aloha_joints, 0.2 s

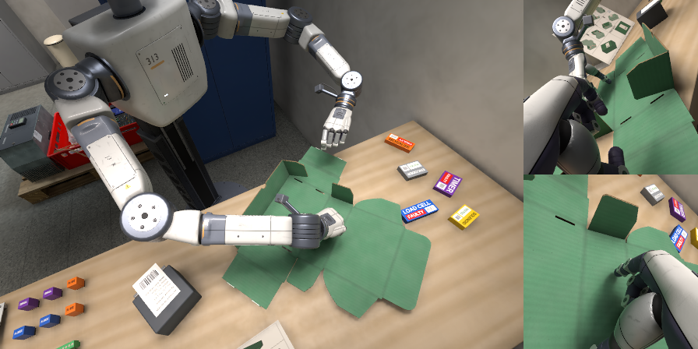R joints 64 23 -78 58 99 -51 -46, 641 -71 29, -7 3 -100, 37 93 0, 71, tips 15 -12 123, 15 105 124, 6 43 75, -10 40 67, -21 39 60. L joints 60 54 -80 82 -40 52 91, 539 178 96, 4 -41 -91, -8 91 -41, 26, tips 16 -18 106, 16 -75 107, 6 -44 74, -10 -40 66, -21 -39 60. Torso joints 752. Base. Camera 716 -387 726, -39 46 -79, 84 53 -11
[1.048, 0.935, -1.393, 1.439, -0.702, 0.905, 1.591, 0.27, 0.016, -0.018, 0.106, 0.016, -0.075, 0.107, 0.006, -0.044, 0.074, -0.010, -0.040, 0.066, -0.021, -0.039, 0.060, 1.118, 0.403, -1.369, 1.007, 1.722, -0.899, -0.796, 0.74, 0.015, -0.012, 0.123, 0.015, 0.105, 0.124, 0.006, 0.043, 0.075, -0.010, 0.040, 0.067, -0.021, 0.039, 0.060, 0.752, 0.000, 0.000, 0.000]

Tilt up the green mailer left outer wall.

[0.949, 1.028, -1.377, 1.479, -0.663, 0.916, 1.480, 0.27, 0.016, -0.018, 0.107, 0.016, -0.075, 0.107, 0.006, -0.044, 0.075, -0.010, -0.041, 0.066, -0.021, -0.039, 0.059, 1.085, 0.363, -1.354, 0.924, 1.728, -0.885, -0.860, 0.74, 0.016, -0.012, 0.123, 0.015, 0.105, 0.124, 0.006, 0.044, 0.075, -0.010, 0.040, 0.067, -0.021, 0.039, 0.060, 0.752, 0.000, 0.000, 0.000]
